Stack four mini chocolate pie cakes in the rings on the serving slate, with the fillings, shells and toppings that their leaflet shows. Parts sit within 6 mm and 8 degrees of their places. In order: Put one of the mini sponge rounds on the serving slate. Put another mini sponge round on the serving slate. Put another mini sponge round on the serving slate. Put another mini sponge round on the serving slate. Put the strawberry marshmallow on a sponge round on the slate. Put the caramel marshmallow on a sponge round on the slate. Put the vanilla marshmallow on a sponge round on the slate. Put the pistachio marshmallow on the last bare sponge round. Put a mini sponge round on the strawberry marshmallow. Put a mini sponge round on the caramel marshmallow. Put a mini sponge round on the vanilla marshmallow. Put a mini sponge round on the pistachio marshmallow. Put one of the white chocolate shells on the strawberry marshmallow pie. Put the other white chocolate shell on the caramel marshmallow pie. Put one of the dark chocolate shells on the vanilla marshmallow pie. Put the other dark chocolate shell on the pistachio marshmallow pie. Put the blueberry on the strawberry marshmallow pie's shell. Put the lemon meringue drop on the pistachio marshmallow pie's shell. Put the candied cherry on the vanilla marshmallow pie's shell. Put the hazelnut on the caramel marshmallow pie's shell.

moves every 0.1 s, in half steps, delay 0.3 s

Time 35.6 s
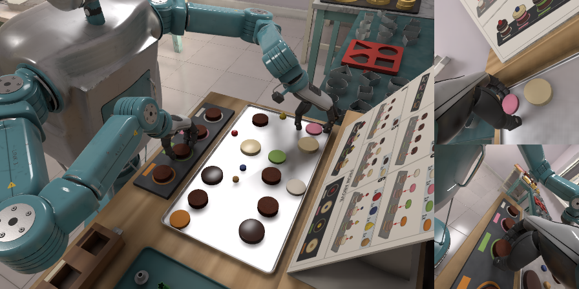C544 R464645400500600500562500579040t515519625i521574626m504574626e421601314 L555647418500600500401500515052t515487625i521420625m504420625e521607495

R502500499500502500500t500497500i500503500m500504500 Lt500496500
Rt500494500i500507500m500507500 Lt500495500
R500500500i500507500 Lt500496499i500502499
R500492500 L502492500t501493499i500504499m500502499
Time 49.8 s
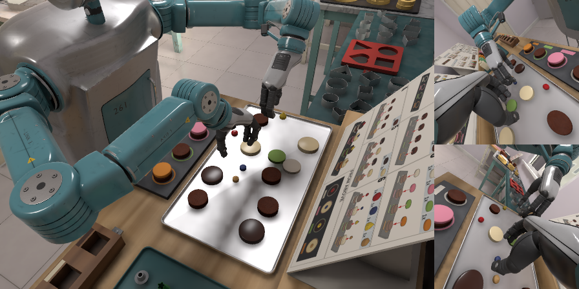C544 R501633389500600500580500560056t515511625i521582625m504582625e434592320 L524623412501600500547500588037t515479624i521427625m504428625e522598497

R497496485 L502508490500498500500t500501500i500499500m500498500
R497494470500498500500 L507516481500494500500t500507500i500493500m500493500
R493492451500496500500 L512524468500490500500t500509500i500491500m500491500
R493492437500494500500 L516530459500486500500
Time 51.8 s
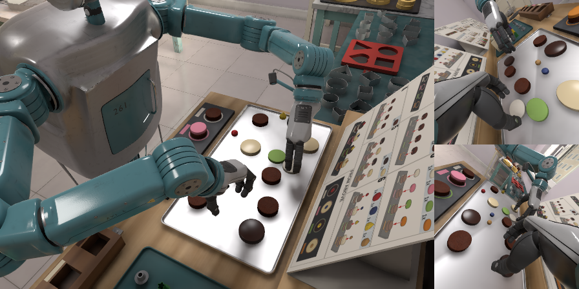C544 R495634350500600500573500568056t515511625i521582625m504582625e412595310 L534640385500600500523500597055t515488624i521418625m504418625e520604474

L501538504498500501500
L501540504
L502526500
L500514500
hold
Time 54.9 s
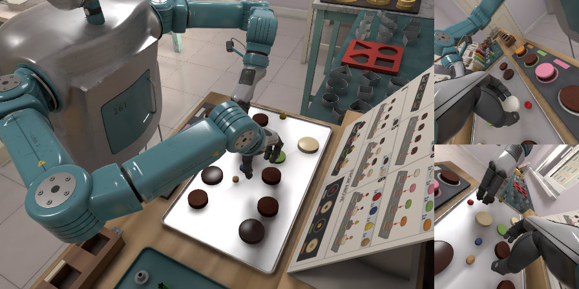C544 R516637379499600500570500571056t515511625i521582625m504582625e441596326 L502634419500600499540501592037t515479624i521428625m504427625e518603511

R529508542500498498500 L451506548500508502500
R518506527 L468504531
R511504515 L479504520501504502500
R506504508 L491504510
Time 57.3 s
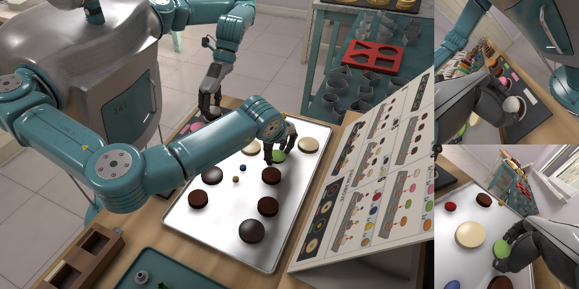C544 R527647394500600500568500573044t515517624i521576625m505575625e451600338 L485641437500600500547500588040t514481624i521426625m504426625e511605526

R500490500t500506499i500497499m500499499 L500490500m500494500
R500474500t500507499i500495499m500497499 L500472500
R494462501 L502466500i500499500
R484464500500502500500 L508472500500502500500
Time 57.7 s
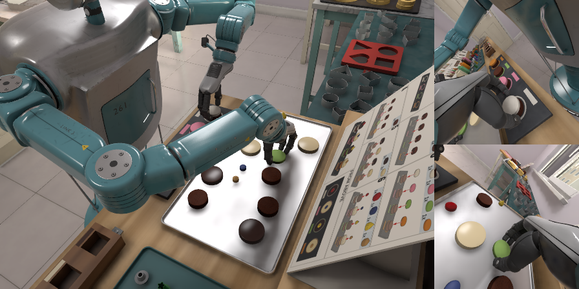C544 R527647394500600500567500574041t515518624i521575625m504574625e451600338 L485641437500600500546500589055t515488624i521419625m504418625e511605526

R468470503i500495500m500498500 L519482496500504500500
R450474504 L530486493e505488495
R429476504500496500500 L541488491
R410480505t501506499m500498500e456484452 L551490492
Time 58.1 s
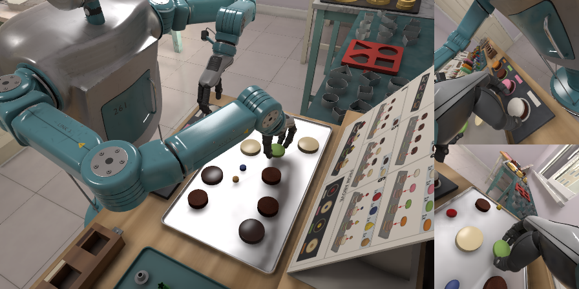C544 R524640394500600500568500573038t515519624i521573625m504573625e449596335 L486635437500600500547500588058t515490624i521417625m504417625e512602525

R400484507501496502500e452484451 L558494489
R395488508501496502500 L560498490
R395494508501496502500 L560504490
R397498508500496502500 L560508490
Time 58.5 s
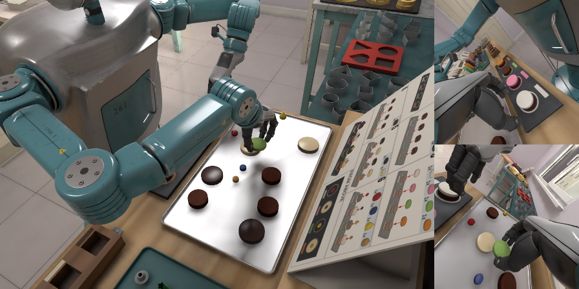C544 R509635395501600500567500574037t515520624i521572625m504572625e441593326 L495633435500600500548500588058t515490624i521417625m504417625e513601524

R395500508500496502500t500504500 L558514489
R395504508500494502500t500503500i500497500 L558518489
R405506508i500498500e457496473 L549520491
R420508506501496502500t500502500 L539522493
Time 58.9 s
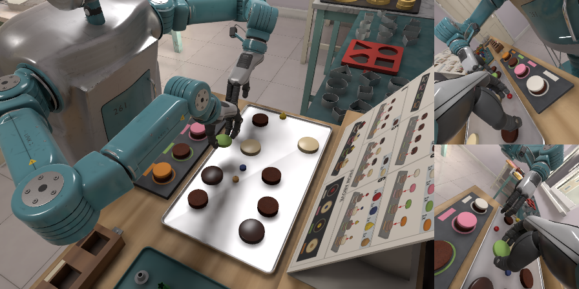C544 R487634397501600500565500576036t515521624i521572625m504572625e430593318 L508634433500600500548500588058t515490624i521417625m504417625e514603521

R441506504i500499499m501500500 L528520496
R462506503t500501500 L517514496
R481504502 L511508498
R491502502500498502500
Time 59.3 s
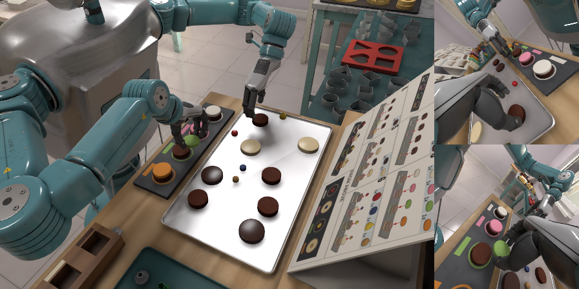C544 R469635399501600500563500578037t515520624i521572626m504572625e422593314 L517638431500600500548500588058t515490624i521417625m504417625e515605518

Rt500503500m499500500
R500500500i500498500m499499500 L500500500
Rt501504499
hold
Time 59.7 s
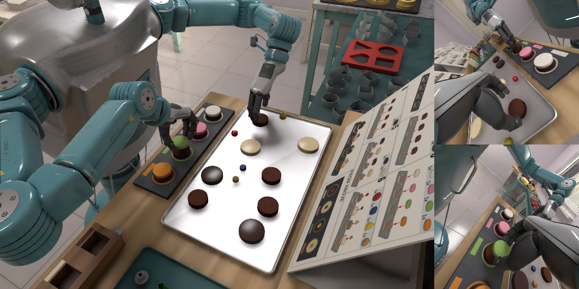C544 R465636399500600500562500579038t515519625i521572625m505572625e422593314 L519640430500600500548500588058t515490624i521417625m504417625e515605518

Rt500503500
R500502500t500502500 L500504500
R500514500t500503500 L500520500
R500528502t500502500 L500538500
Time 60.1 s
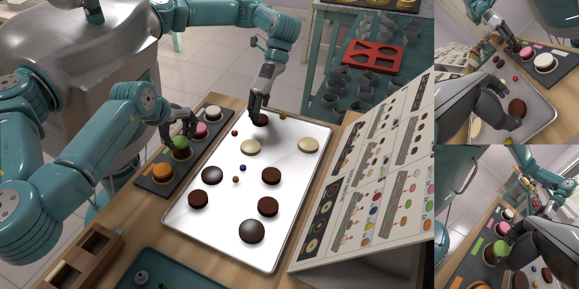C544 R465636399500600500562500579037t516520624i521572625m504572625e422593314 L519640430500600500548500588058t515490624i521417625m504417625e515605518

R500528502 L500538500
R500520500 L500528500
R500510500500502498500i500499500
hold
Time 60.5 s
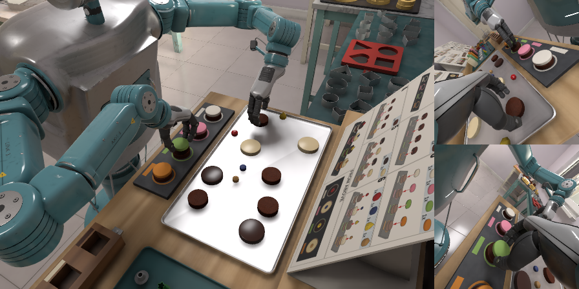C544 R465639399500600500562500579037t516519625i521572625m504572625e422596314 L519645430500600500548500588058t515490624i521417625m504417625e515607518

Rt500502499
hold
hold
Rt500501500i500499500 Lt500494500i500505500m500505500
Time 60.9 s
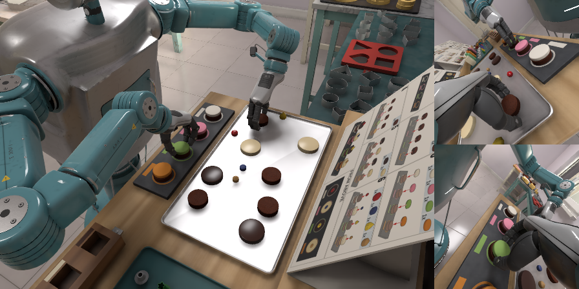C544 R465641399500600500562500578038t516519625i521572625m504572625e421597314 L519647430500600500548500588058t515490624i521417625m504417625e514608518

Rt500500501i500499500 L500498500500498500500
Rt500499500i500501500m500501500 Li500505500m500505500
Rt500498500i500502500m500502500 Lt500496500i500505500m500505500
R500500498500502500500t500498500i500503500m500503500 Lt500496500m500505500
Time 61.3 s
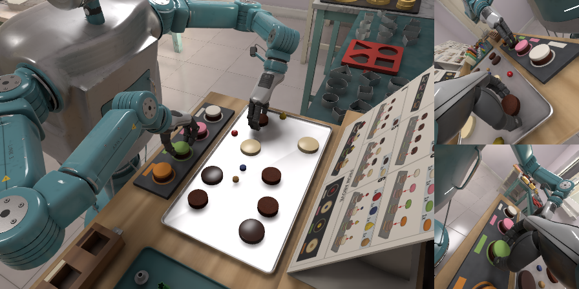C544 R465641399500600500562500578038t515519624i521573625m504572625e421597314 L519647430500600500547500588053t515487624i521420625m504419625e514608518

Rt500497500i500503500m500504500 Lt500501500i500500501m500501500
Rt500492500i500508500m500509500 L500500500500498500500t500497500i500502500m500501500
R500496500t500493500i500508500m500509500 L500496500t500494499i500504499
R500482502 L500482500t500493499i500505499m500502500
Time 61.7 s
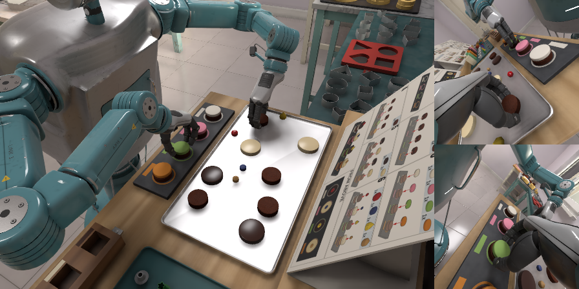C544 R465641399500600500563500578043t515517625i522575625m504574625e421597314 L519647430500600500547500588043t515483624i521425625m504425625e514608518

R500466500t500499500 L500466500t500494499i500504499m500503499
R502466492 L494462499500502500500
R507474481 L484464496i500505500
R512484466500504500500 L469464491500502500500t501494500m500502500e508480494
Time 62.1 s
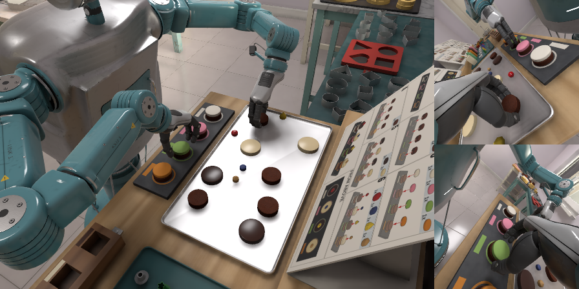C544 R465639399500600500563500578058t515510625i522583625m504583625e421595314 L519644430500600500546500589041t515481624i521426625m504425625e515607518

R516486450500506500500 L452462484
R521490437500508500500e454490485 L433466480
R526494428500510500500e448492483 L418472474t500495499m500502500
R526502424500510500500 L410480472t500497499i500502499
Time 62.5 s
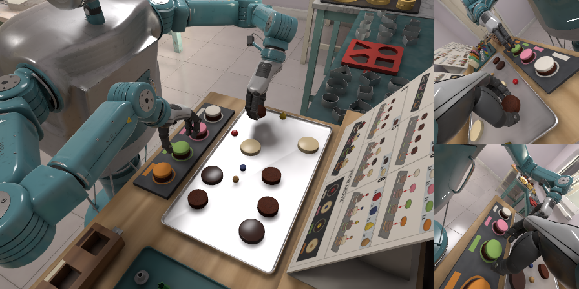C544 R467634394500600500564500576058t515510625i522583625m504584625e416592311 L515637429501600500547500588039t515480624i521427626m504426625e516603517

R525508422500510500500 L408488472t500498500m500501500
R525514424498508500500 L408496474i500501500
R526520428498508500500 L408500474t500499500
R521524439500508500500 L421504477
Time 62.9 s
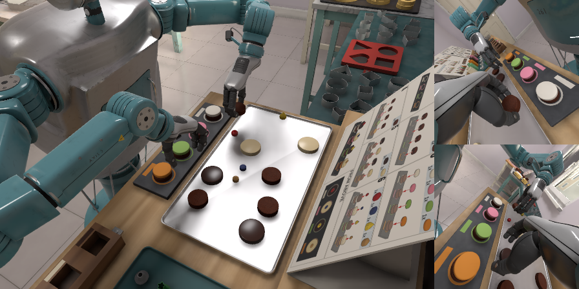C544 R472633379500600501569499572058t515510625i522583625m504584625e406592308 L498631424501600500547500588038t515480624i521427625m504427625e518602512

R516524452500508500500 L437506481i500501500
R511518470 L458506488
R506512485498504500500 L475504492500502502500t500499500
R504508493 L488502497
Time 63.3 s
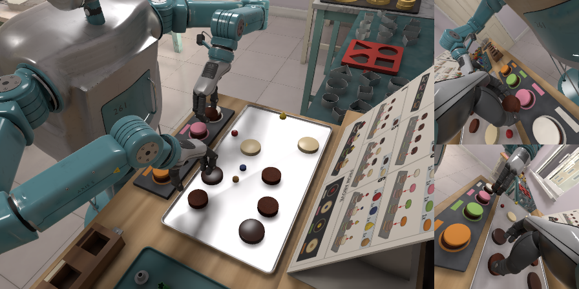C544 R476637365500600501573499568058t515510625i522583625m504584625e400595307 L480632419501600500547500588039t515481625i521427626m504427625e521602502

L494502499
hold
hold
hold
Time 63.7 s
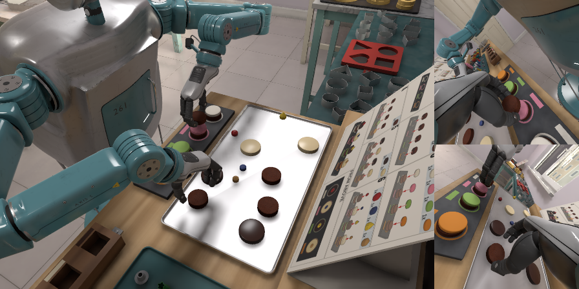C544 R477640362501600500575500566058t515510625i522583625m504584625e399595307 L475632418500600500548500588039t515481625i521427626m504427625e521603499

R500520500 L500516500
R498538500 L500532500
R498540500 L500532502
R500528500500500502500 L500522500
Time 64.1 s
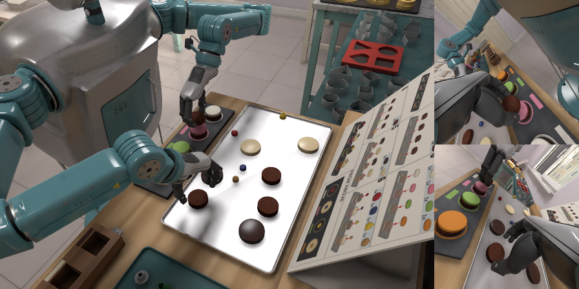C544 R477641362501600500575500566058t515510625i522583625m504584625e399596307 L475633418500600500548500588040t515481625i521427626m504427625e521604499

R500514500
L500504500
hold
Ri499500500
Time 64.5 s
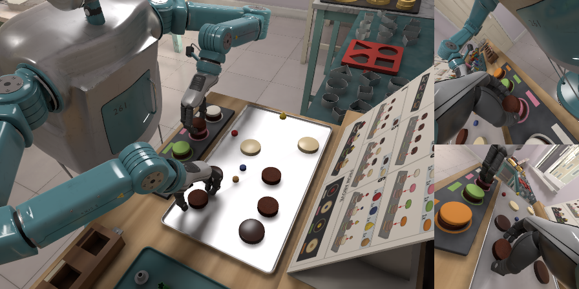C544 R477647362500600500575500566058t515510625i522583625m504583625e399598308 L475638418500600500548500588040t515481625i521427626m504427625e520607500

R500502500500500500500
Rt500505500i500495500m500495500 L500500500500498500500t500499500i499500500
R500498500i500495500 Lt501500500i500501500
Ri500495500m500495500 Lt500501500i500499500m500499500
R500498500500498500500t500504500i500495500m500495500 Lt500502500i500498500m500498500
Rt500504500i500495500m500495500 Lt500503500i500497500m500497500
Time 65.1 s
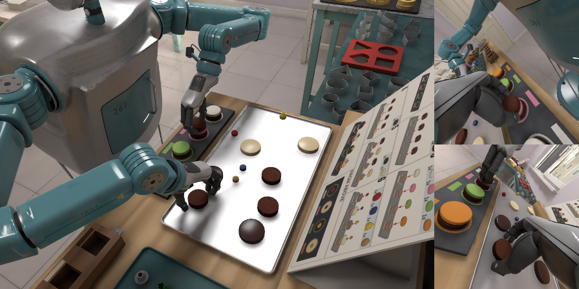C544 R477647362500600500575500566054t515512625i521581625m504581625e399598308 L475638418500600500547500588040t515481625i521427626m504427625e520607501

Rt500504500 L500500500500498500500t500503500i500497500m500496500
Rt500501500m500499500 Lt500508500i500491500m500492500
R502500500500498500500t500505499i500496499m500499499 Lt500506500
R500490500t500506499 L500490500i500495500
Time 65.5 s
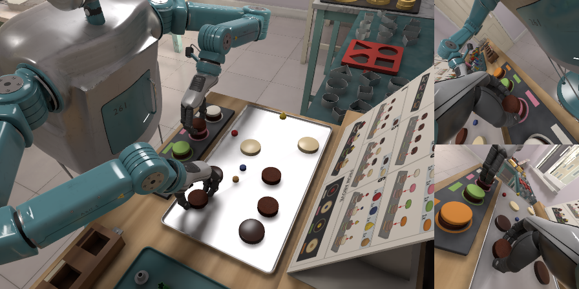C544 R477647362500600500574500567043t515517625i521575625m504575625e399598308 L475638418500600500547500588044t515484625i521424626m504424625e520607501

R500472500t500507499i500495499m500498500e500482498 L500472500
R498464500 L505466495
R498470501m500498500 L515472487500502500500
R495474505500496500500i500495500m500497500 L529480474
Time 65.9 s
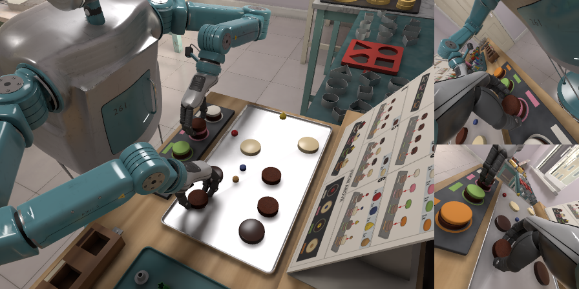C544 R477645362500600500574500568041t515518624i521574625m504574625e399597307 L475637418500600500546500589058t515490625i521417626m504417625e520605500

R490472508500490500500 L542486463e504486476
R480468516500486500500 L557488452
R472468522500486500500 L570492441
R467472527500486500500t501504500i500498500m500499500 L578498434
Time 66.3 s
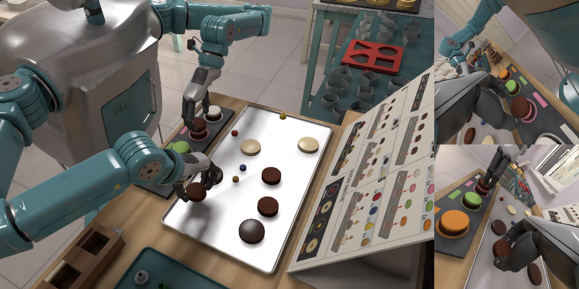C544 R476639363500600500572500569039t515519624i521573625m504573625e399594307 L479632414500600500547500588058t515490625i521417626m504417625e521603497

R462478530500484500500t501503500 L580502433
R459484533501484502500t501502500i500499500m500500499 L578506434
R457492535501484502500t501501500 L578510434
R459496535500484500500 L578516432
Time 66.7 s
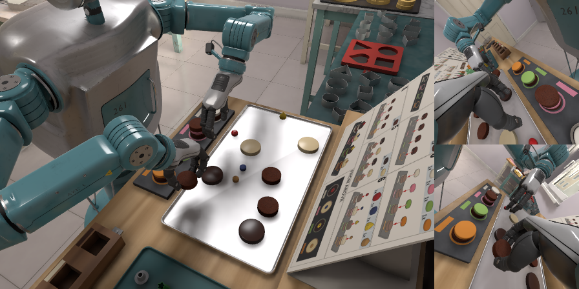C544 R470633367501600500565500576038t515519624i521573626m504572625e398592307 L493630402499600500547500588058t515490625i521417626m504417625e522602487

R457500535500484500500t500501500m500500501 L578522434e493496437
R461504532502486500500 L570528441e490496440
R467506527502488500500t500501500 L557528452
R477506519500490500500 L539526466
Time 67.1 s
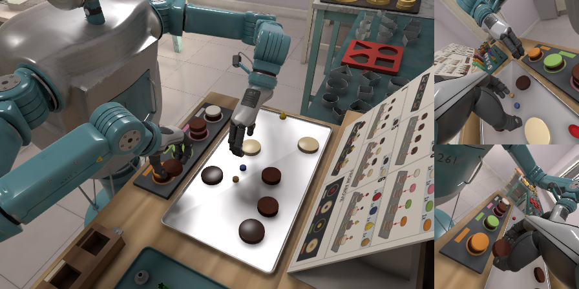C544 R462631375500600499555500583039t516519625i521573626m504573625e397592307 L509633388499600500547500588058t515490625i521417626m504417625e521602475

R485506513500492500500i500499500 L526520479
R492504506 L513514489
R495502503 L505506495
Rt500501500 L502502499
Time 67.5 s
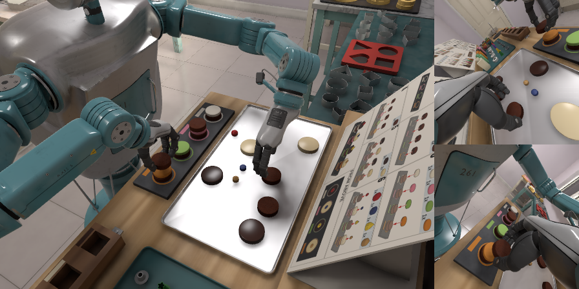C544 R456632380501600500548500587039t516518625i521573626m504573626e396592307 L520638379499600500547500588058t515490625i521417626m504417625e518603466

hold
hold
R500516500 L500520500
R500532502 L500540500500502500500
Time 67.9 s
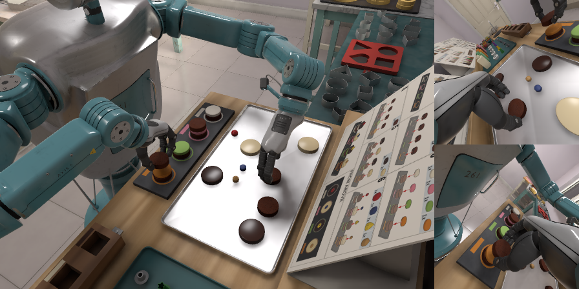C544 R455632381500600500547500588040t516518625i521573626m504573626e396593307 L521640378500600500547500588058t515490625i521417626m504417625e518603465

R500532502 L500542500
R500520500 L500530500
R500510500 L500514500
hold
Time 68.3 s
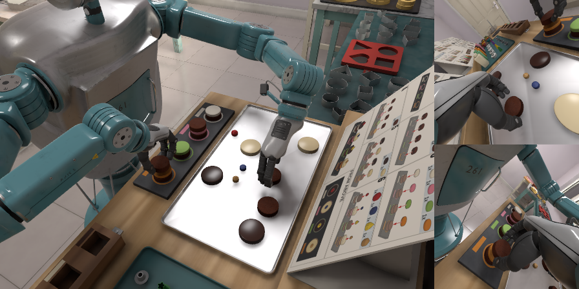C544 R455637381500600500547500588040t516518625i521573626m504573626e396595307 L521646378500600500548500588058t515490625i521417626m504417625e517606465

hold
hold
R500500500 Lt500499500
Rt500501500i500499500 Lt500494500i500504500m500505500
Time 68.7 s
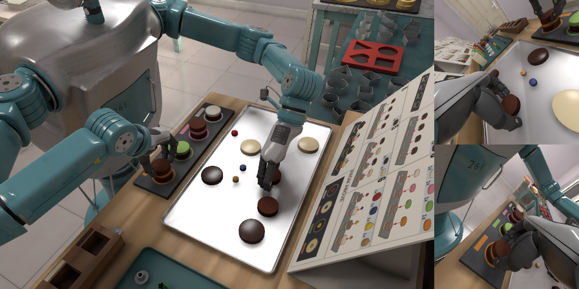C544 R455638381500600500547500588040t516518625i521573626m504573626e396595307 L521647378500600500548500588058t515490625i521417626m504417625e517607465

Rt500501500i500499500 L500500500
Rt500499500i500501500m500501500 L500498500500498500500i500504500m500505500
Rt500498500i500502500m500502500 Lt500496500i500505500m500505500
R500500500500498500500t500497500i500503500m500503500 L500498500500498500500t500496500i500505500m500504500
Rt500496500i500503500m500504500 Lt500496500i500505500m500503500
Rt500492500i500509500m500509500
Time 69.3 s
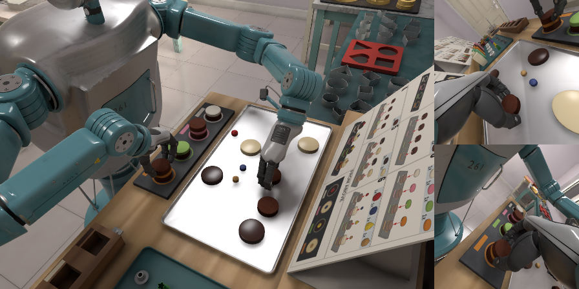C544 R455638381500600500547500588042t516517625i522574626m504574626e396595307 L521647378500600500547500588047t515485625i521422626m504423625e517607466

Rt500495500 Lt500494499i500504499m500503499
R500490500500498500500e504488501 L500490500500498500500
R500472500 L500472500t500493499i500505499m500504500
R507464498 L499462506500500500500m500503500
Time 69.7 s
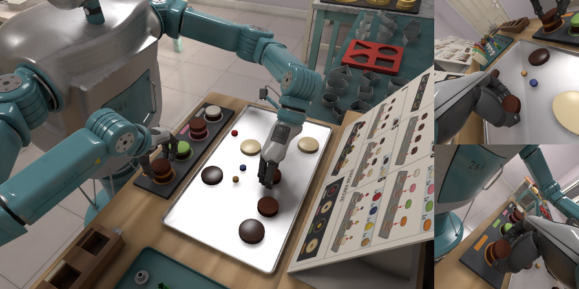C544 R455638381500600500547500588056t515511625i522582626m504582626e396595307 L521647378500600500547500588041t515482625i521426626m504426625e517607466

R520472493500498502500 L493462513500504500500
R539482485500494502500 L483466529t501495499
R559486477500488500500 L470464546t501496500i500502500e515486551
R577488469500484500500 L457466568t500498500i500501500m500501500e518488572
